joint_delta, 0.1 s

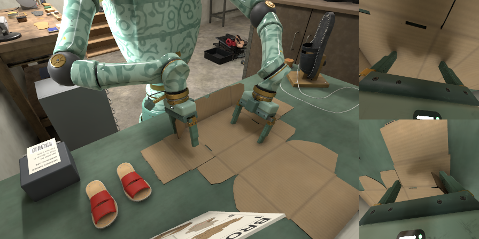R joints 51 37 -67 104 74 -102 1, 472 -176 51, 24 -1 -97, -97 0 -24, 100. L joints 69 13 -86 57 104 -70 -31, 544 31 17, 0 -34 -94, 100 0 0, 110. Torso joints 346. Base. Camera 873 -437 502, -66 41 -63, 55 83 -5

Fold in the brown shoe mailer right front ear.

R527447498448510484502499 L491492500483496508486501 B500500500
